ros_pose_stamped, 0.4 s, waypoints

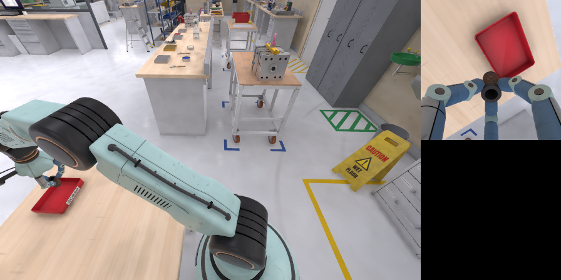R 683 73 1035, 21 2 -98, 78 -61 15, 21, tips 0 -18 146, 17 9 146, -16 10 146. Base. Head -66 45. Camera 1 135 1567, 29 -65 -70, -92 -40 0
pose: {position: {x: 0.6831, y: 0.0729, z: 1.0348}, orientation: {x: 0.891, y: 0.442, z: 0.100, w: 0.036}}
gripper: {position: 0.0214}
thumb: {thumb_x: 0.0000, thumb_y: -0.0184, thumb_z: 0.1456}
index: {index_x: 0.0167, index_y: 0.0090, index_z: 0.1463}
middle: {middle_x: -0.0158, middle_y: 0.0098, middle_z: 0.1458}
base: {forward: 0.0000, left: 0.0000, turn_left: 0.000}
head: {pan: -1.156, tilt: 0.777}

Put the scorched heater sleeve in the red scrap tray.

pose: {position: {x: 0.7413, y: 0.0902, z: 0.9612}, orientation: {x: 0.890, y: 0.442, z: 0.104, w: 0.037}}
gripper: {position: 0.0067}
thumb: {thumb_x: 0.0000, thumb_y: -0.0078, thumb_z: 0.1404}
index: {index_x: 0.0007, index_y: 0.0000, index_z: 0.1383}
middle: {middle_x: -0.0002, middle_y: 0.0015, middle_z: 0.1377}
